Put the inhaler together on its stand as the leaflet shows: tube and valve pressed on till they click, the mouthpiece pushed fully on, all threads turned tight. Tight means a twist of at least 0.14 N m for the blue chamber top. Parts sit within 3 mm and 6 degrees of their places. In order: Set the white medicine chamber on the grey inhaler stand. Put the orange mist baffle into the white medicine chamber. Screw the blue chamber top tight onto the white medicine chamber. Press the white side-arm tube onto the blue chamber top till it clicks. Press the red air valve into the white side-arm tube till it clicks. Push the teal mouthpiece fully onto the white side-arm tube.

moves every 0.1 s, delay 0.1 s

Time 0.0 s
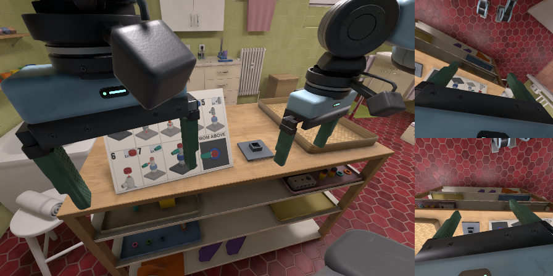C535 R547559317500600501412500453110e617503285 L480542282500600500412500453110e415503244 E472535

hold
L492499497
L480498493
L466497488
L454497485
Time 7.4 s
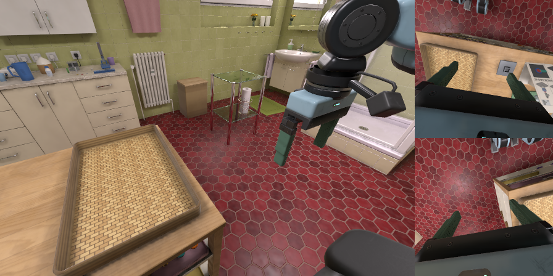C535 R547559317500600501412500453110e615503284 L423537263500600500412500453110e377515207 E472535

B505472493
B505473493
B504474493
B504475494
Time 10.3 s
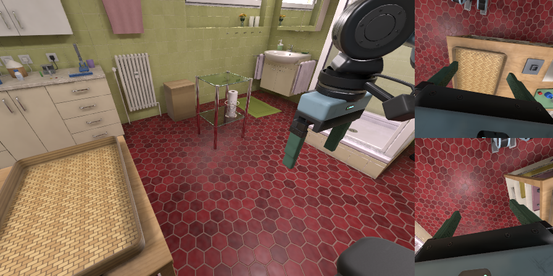C535 R553559313500600501408500460110e621503276 L426537268500600500408500460110e377515218 E477535

E625495
E644495
E652495
E651495
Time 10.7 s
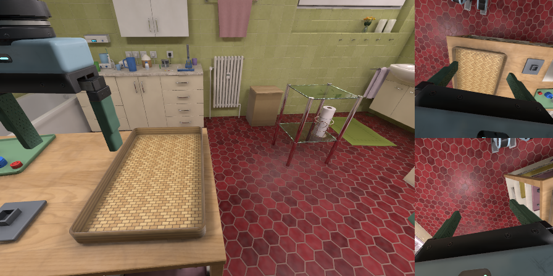C533 R590559273500600501401500513110e629503206 L458538300500600500401500513110e390515281 E507533

E638495
E615496
E585497
E550498
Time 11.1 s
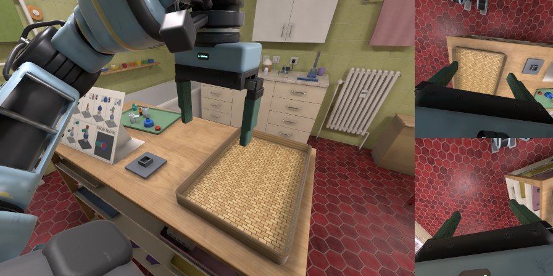C532 R601560215501600500424500565110e596504138 L505538310500600500424500565110e438516332 E541532

hold
hold
hold
hold
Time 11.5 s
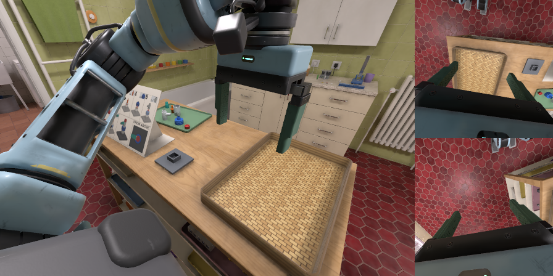C532 R599560202501600500433500574110e585504126 L515538309500600500433500574110e452516339 E548532

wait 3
B501498499
B502495497
B503492494
B505488492
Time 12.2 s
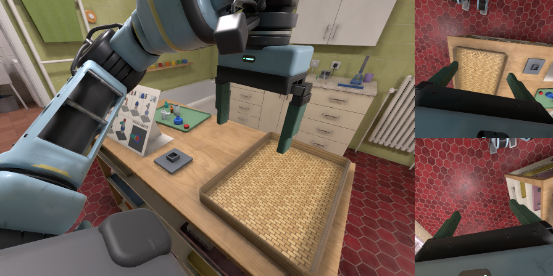C532 R599560202501600500433500574110e585504127 L515538309501600500433500574110e451516339 E548532

B506485490
B508481488
B509478486
B510475484
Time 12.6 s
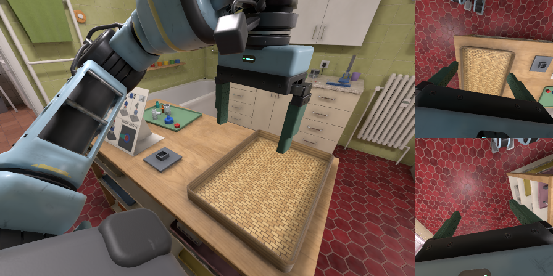C532 R599560202501600500433500574110e584504127 L515538309501600500433500574110e450516339 E548532

B511473483
B512471481
B512469479
B513466478
